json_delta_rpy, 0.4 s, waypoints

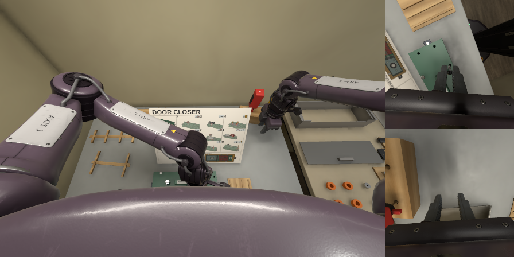R 496 -340 121, 0 0 -100, -100 -1 0, 30. L 211 -41 146, -10 -18 -98, -88 47 1, 10. Base. Head 0 60. Camera 123 -4 769, 50 0 -87, 0 -100 0

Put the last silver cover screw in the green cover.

{"right": {"position": {"x": 0.3, "y": 1.6, "z": 0.4}, "rotation": {"roll": -0.1, "pitch": 0.0, "yaw": 0.0}}, "left": {"position": {"x": -1.6, "y": -1.0, "z": -14.1}, "rotation": {"roll": -0.6, "pitch": 0.1, "yaw": -0.5}, "grip": 0.00}, "head": {"pan": 0.0, "tilt": -0.1}}
